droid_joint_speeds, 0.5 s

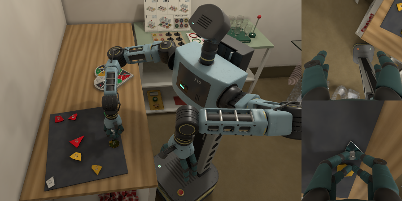R joints 71 48 -87 106 -104 79 66, 449 -164 28, 1 6 -100, -99 14 0, 9, tips 19 -11 131, 19 14 131, -19 7 128, -19 -7 128. L joints -22 130 37 114 -53 83 -48, 406 246 285, 0 0 -100, 0 -100 0, 112, tips 19 66 131, 19 -66 131, -19 -66 131, -19 66 131. Torso joints 673. Base. Camera 754 519 995, -44 -56 -70, -81 58 4

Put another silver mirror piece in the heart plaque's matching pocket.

[0.06, 0.07, 0.05, 0.09, 0.07, 0.07, -0.03, 1.00, 0.000, 0.004, -0.002, 0.000, -0.006, -0.004, 0.000, -0.006, -0.003, 0.000, 0.005, -0.003, 0.00, 0.00, 0.00, 0.00, 0.00, 0.00, 0.00, 0.00, 0.000, 0.000, 0.000, 0.000, 0.000, 0.000, 0.000, 0.000, 0.000, 0.000, 0.000, 0.000, 0.000, 0.000, 0.000, 0.000]
